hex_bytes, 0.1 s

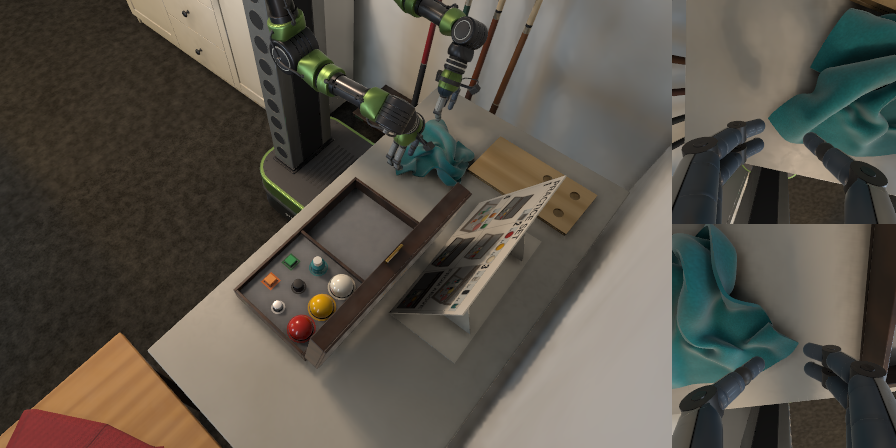R 164 1049 826, -1 100 0, -70 -1 -72, 42, tips 0 -30 145, 12 29 146, -12 29 146. L 295 1052 1006, -1 100 0, -54 -1 -84, 42, tips 0 30 146, 12 -29 146, -12 -29 146. Base. Camera 1120, -2 86 50, 100 3 0

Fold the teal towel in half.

800800800800800800AA4800800800800800800800800800800800800800800800AB1800800800800800800800800800800800800
